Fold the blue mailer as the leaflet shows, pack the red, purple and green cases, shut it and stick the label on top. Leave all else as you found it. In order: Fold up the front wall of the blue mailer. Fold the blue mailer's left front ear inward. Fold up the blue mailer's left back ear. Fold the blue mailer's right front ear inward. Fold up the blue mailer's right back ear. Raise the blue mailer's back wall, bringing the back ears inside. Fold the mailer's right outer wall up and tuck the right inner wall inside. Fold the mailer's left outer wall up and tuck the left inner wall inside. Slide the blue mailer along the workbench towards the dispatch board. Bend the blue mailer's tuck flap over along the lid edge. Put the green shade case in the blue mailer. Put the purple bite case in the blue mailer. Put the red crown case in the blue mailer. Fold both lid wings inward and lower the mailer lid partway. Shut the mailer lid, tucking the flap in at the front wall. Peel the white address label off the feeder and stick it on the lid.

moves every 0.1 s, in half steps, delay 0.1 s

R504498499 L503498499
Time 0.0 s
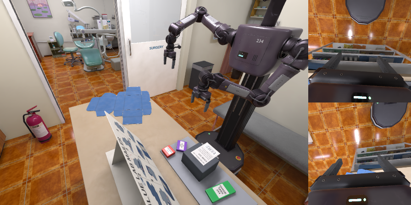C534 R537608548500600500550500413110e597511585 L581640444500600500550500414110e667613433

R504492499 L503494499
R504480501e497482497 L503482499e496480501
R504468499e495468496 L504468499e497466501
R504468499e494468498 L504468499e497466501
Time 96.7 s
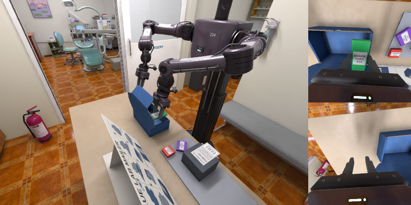C534 R479623475478596486553500415035e496535556 L507633415482598489550500413048e574540384

L442502584502496501500e431510585
L449518574500496500500
L462530559
L481522534
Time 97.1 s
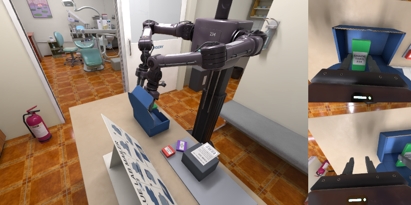C534 R479623475478596486553500415035e496534556 L495634431483598489552500415048e563542397

hold
hold
L505498497
hold
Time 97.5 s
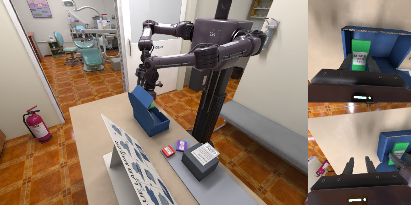C534 R479623475478596486553500415035e495534555 L492637435483598489553500415048e561544402

hold
hold
hold
L506498495
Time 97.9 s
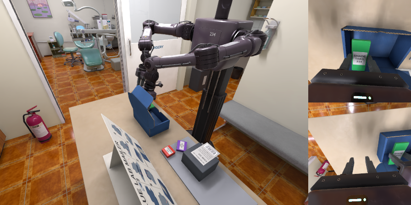C534 R479623475478596486553500415035e496534555 L492638435483598489552500415048e561544402

L506498494
L506498495
hold
hold
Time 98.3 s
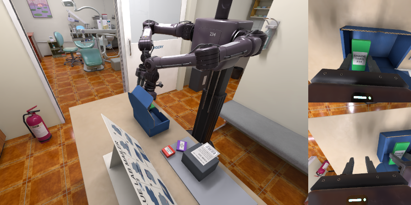C534 R479623475478596486553500415035e496534555 L492638434483598489552500415048e561544402

L502528501
L503560499
L504570499
L504562499499498502500
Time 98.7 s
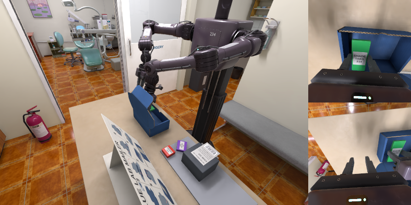C534 R479623475478596486553500415035e496534555 L492646434483598489553500415048e561551404

L504548499
L504532499e495514515
L504522499
L503518499500500500510
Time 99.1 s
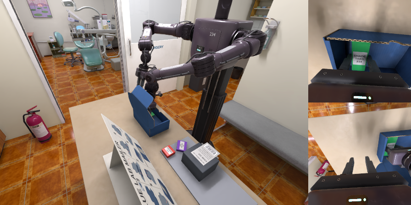C534 R479623475478596486553500415035e496535556 L492657434483598489553500415048e560555407

L503512499
hold
hold
hold
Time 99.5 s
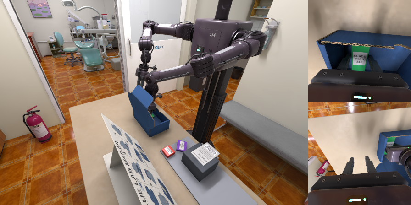C534 R479623475478596486553500415035e496535555 L492659434483598489553500415058e560556407

hold
L510462503
L513426504
L515410499500504500500
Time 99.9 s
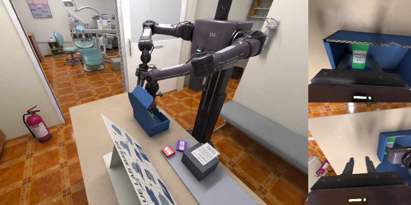C534 R479623475478596486553500415035e496535555 L493651435482598489553500415058e561552404

L521412488500508500500e506448468
L532430466501514498500
L545456445501522496521
L557480428501528496500
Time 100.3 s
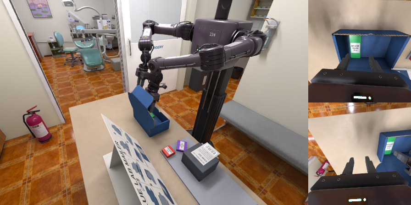C534 R479623475478596486553500415035e496534555 L500636428482598491543499410058e567542392

L565494420501530496500
L568500417500532494500e565480433
L567498416500534494500e567478442
L566498418501534496500e572482445
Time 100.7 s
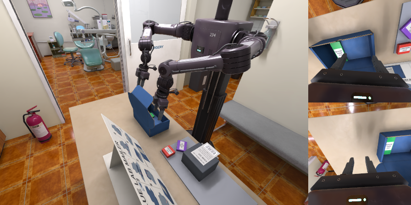C534 R479623475478596486553500415035e496535556 L514635410484599495520499402079e582537376

L566500418501532496500
L567500416500532494500
L569500415500532494500
L568500417501532496500e572486472
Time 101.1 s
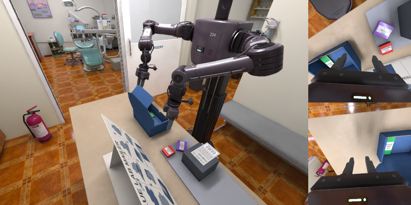C534 R479623475478596486553500415035e496535556 L529635391488599500494499400079e600535367

L563502419501532496500e563488480
L556522430499526496500e544500487
L545540445499516497500
L526530471500508500500
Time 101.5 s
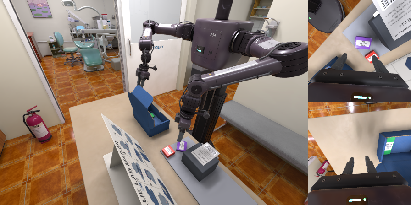C534 R479622475478596486553500415035e496534556 L541640376490599503475500403079e612534363

L509510492
hold
hold
L501498503
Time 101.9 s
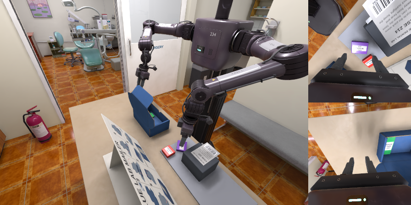C534 R479623475478596486553500415035e496534555 L542641375490599503474500403079e613535363

hold
hold
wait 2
L499498504
hold
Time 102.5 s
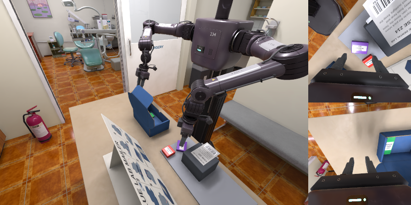C534 R479623475478596486553500415035e496534555 L542641375490599503475500403079e613535363

hold
hold
L501500503503502511503
L500498506506502521500
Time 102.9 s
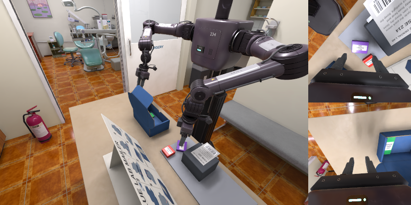C534 R479623475478597486553500415035e496534556 L541642375486599504474500404079e615535363

L503496505504500514500
hold
hold
hold
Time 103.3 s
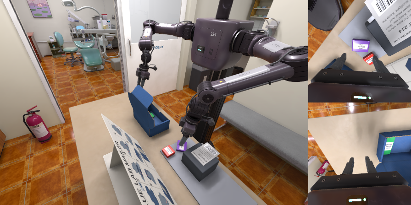C534 R479623475478596486553500415035e496534555 L542641376480598505474500404082e619536362

hold
hold
hold
hold
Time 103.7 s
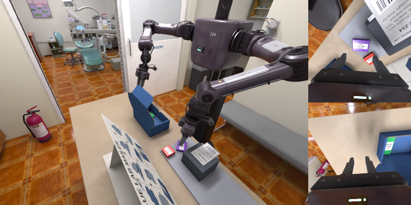C534 R479623475478596486553500415035e496534555 L541641376481598505474500404082e619536362

hold
hold
L502520501497500495500
L504540499497502491500
L504546499495502488500
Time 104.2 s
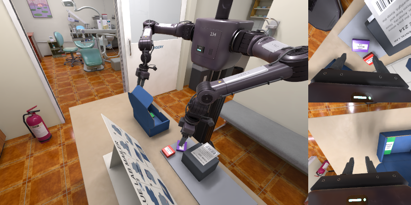C534 R479623475478596486553500415035e496534555 L542645375483598504474500404082e615537363

L504544499495500488500
L504536501498500493500
L504528501e477512505
L504524501500500500500
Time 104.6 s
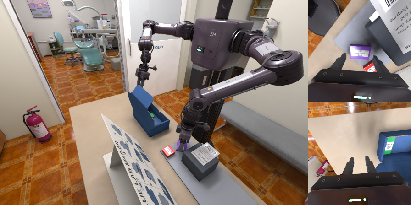C534 R479623475478596486553500415035e496535556 L542654375490599503473500404082e609541364

L502518501
L501510503
hold
hold
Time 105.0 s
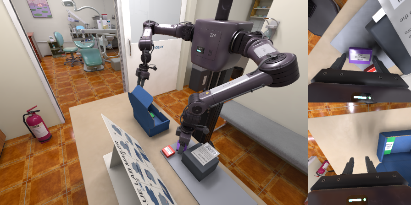C534 R479623475478596486553500415035e496535556 L542658375490599503473500404082e608542364

L502498501500500500483
hold
hold
hold
hold
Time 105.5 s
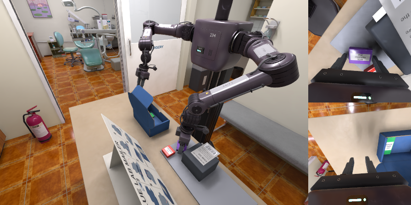C534 R479623475478596486553500415035e496535556 L542658375490599503473500404066e608542364

hold
hold
hold
L502498501500500500496
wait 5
L498452508500498500500
L491408514500494500500
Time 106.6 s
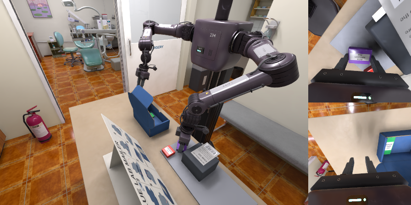C534 R479623475478596486553500415035e496535556 L542656375491600503473500404065e608542364

L481406526500490500500e497458501
L473428540500484500500
L455458555498470499500
L442482570500458500500
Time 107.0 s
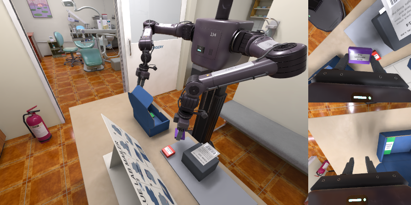C534 R479623475478596486553500415035e496534556 L535638384490599501488500401065e605534365

L435494580500452500500
L433498586500452500500e409516542
L432500588500452500500e408514553
L433500586499452502500e409520561
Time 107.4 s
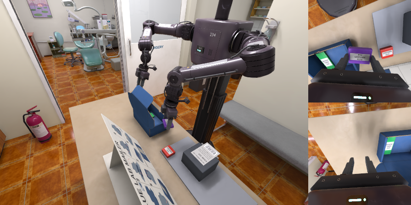C534 R479623475478596486553500415035e496534555 L519637402490600497525500403065e587538374

L435502586499452502500
L439502579500456500500
L464500547500472500500
L491498514
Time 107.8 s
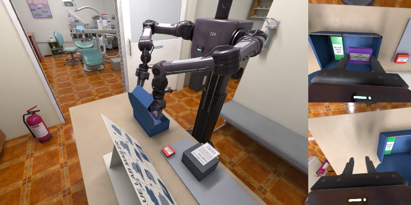C534 R479623475478596486553500415035e496534555 L506638418492599494553499415065e571542387

L503498497501500503500
hold
hold
hold
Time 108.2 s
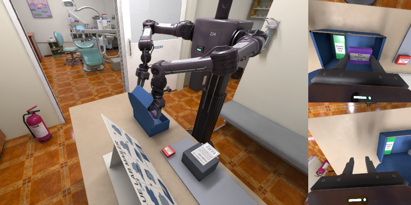C534 R479623475478596486553500415035e496534555 L506638417491599494553500415065e572543386

L477520486493500510500
L455542471487500521500
L456558467490500518500
L466562475495500509500
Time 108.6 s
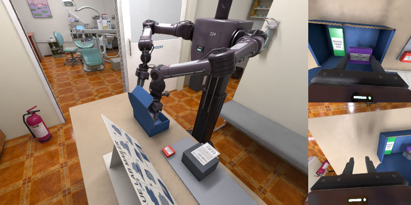C534 R479623475478596486553500415035e496534556 L500644414482598489553500415065e571545387

L482554484
L492542491499500504500
L499534497e493514515
L503526499500500500511e490514518
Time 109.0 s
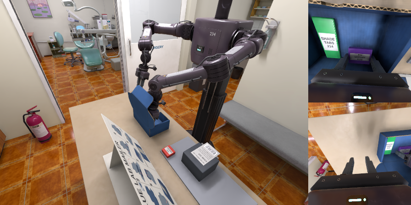C534 R479623475478596486553500415035e496534555 L495656410480597487553500415065e569552391

L503512499e494510513
hold
hold
hold
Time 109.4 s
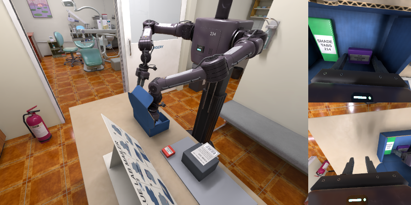C534 R479623475478596486553500415035e496534555 L495659411480597487553500415076e568554393

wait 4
L504498499
hold
hold
L508464501
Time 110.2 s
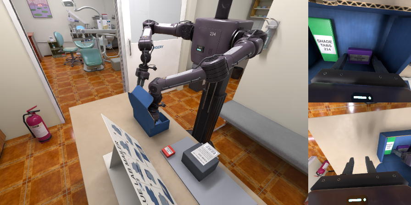C534 R479623475478596486553500415035e496534555 L495659410480597487553500415076e569553393

L514428502
L515410499
L518412489e512454475
L525430466e523458467
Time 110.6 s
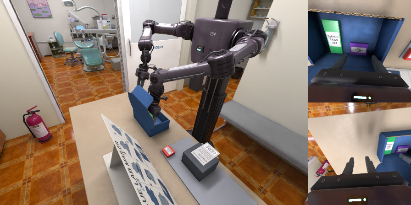C534 R479623475478596486553500415035e496534555 L498641410480597487553500415076e572544386

L537454444501500498489e539470458
L546478427e551484453
L553494414503498499500e557488453
L556500409
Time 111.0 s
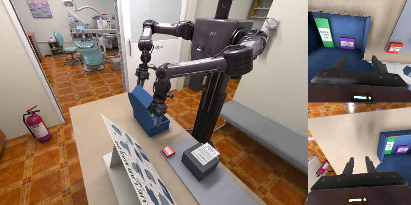C534 R479623475478596486553500415035e496534555 L507635395481597488553500415070e584539375

L558498411501498498500
L555498413501498498500
L554502414e555492473
L550516422501500498500
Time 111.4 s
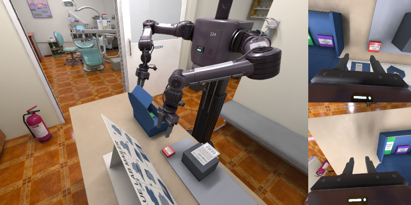C534 R479623475478596486553500415035e496534556 L520635375482598488554500416065e599537367

L541528436
L525524462
L508508488500498500500
hold
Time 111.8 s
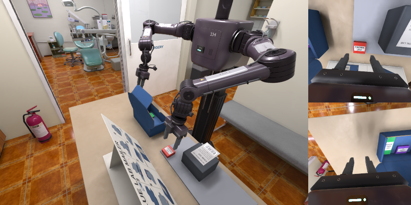C534 R479623475478596486553500415035e496534556 L525640365483598489554500416065e604539365

hold
hold
hold
hold
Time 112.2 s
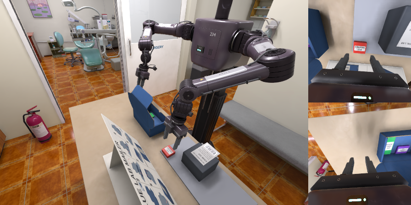C534 R479623475478596486553500415035e496534556 L525640366483598489555500416065e604539365

hold
hold
L501498503
hold
L501498503
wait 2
L502522501
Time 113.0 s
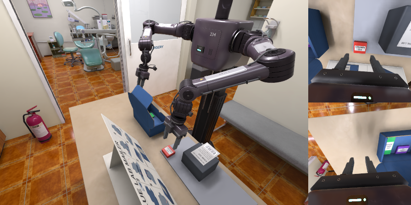C534 R479623475478596486553500415035e496534556 L525640366483598489555500416065e604539365

L501546503
L501552503
L501544503
L503536503500502500500
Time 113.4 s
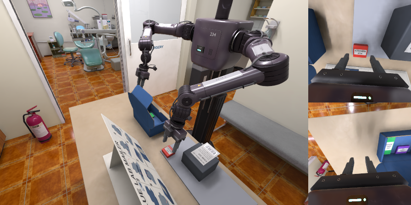C534 R479623475478596486553500415035e496534556 L525649366483598489555500416065e601544367

L504528501e485512508
L504526501e485508508
L502524501
L502514501
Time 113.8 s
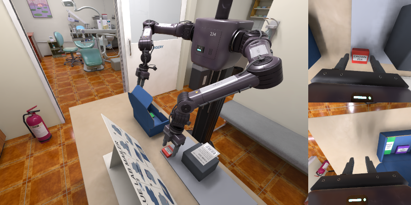C534 R479623475478596486553500415035e496534556 L525655366483598489554500416065e600546368

hold
hold
L504498501500500500483
hold
hold
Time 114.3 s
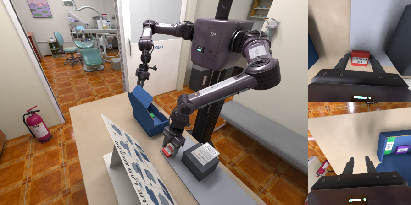C534 R479623475478596486553500415035e496534556 L525657366483598489554500416065e599547368

hold
hold
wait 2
L501498503
hold
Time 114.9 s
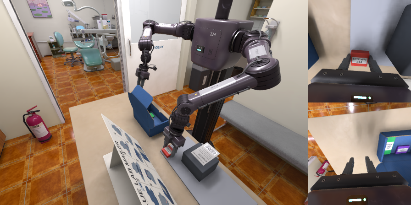C534 R479623475478596486553500415035e496534556 L525657366483598489554500416052e599547368

hold
hold
L500452506
L497408516
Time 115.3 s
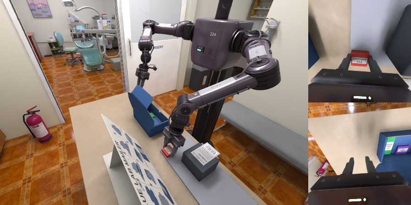C534 R479623475478597486553500415035e496534556 L525654367483598489554500416052e600545367

L492406531
L489430549
L480456569e467484512
L474478588e449490522
